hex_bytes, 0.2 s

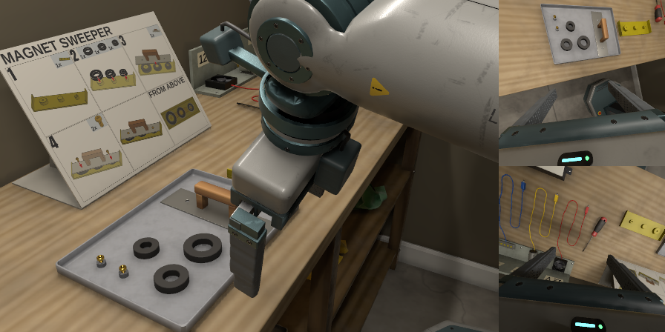R 36 218 1215, 0 100 0, -32 0 -95, 128. L 34 293 399, -4 91 42, 54 -34 77, 128. Camera 473, 0 48 88, 100 0 0

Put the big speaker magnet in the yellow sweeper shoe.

80080080080080080000087F8548B677A82D90E000
